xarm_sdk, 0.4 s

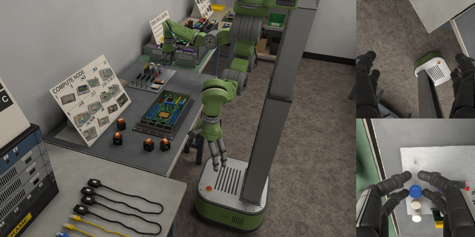R 603 -298 64, 0 0 -100, 2 100 0, 9, tips 18 -14 145, 18 11 144, -18 19 147, -18 -20 147. L 115 607 179, 0 0 -100, 81 -58 0, 126, tips 18 74 147, 18 -74 147, -18 -74 147, -18 74 147. Base. Camera -8 1360 863, 24 -78 -58, -94 -33 4
right.set_servo_cartesian([602.5, -298.5, 63.9, -179.9, 0.2, 178.6])
right.set_gripper_position(59)
right.move_thumb(18.2, -13.7, 145.1)
right.move_index(18.4, 11.1, 144.5)
right.move_middle(-18.4, 19.1, 147.0)
right.move_ring(-18.4, -20.1, 146.9)
left.set_servo_cartesian([114.8, 606.8, 179.4, 179.8, 0.0, 54.4])
left.set_gripper_position(850)
left.move_thumb(18.4, 74.0, 146.6)
left.move_index(18.4, -74.1, 146.5)
left.move_middle(-18.4, -74.1, 146.5)
left.move_ring(-18.4, 74.1, 146.5)
base.move(0.0, 0.0, 0.0)

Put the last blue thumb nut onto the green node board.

right.set_servo_cartesian([602.9, -298.5, 73.9, -179.9, 0.1, 178.6])
right.set_gripper_position(133)
right.move_thumb(18.2, -17.9, 146.6)
right.move_index(18.4, 18.5, 146.9)
right.move_middle(-18.4, 17.9, 147.0)
right.move_ring(-18.4, -18.0, 146.8)
left.set_servo_cartesian([114.6, 606.9, 179.4, 179.8, 0.1, 54.4])
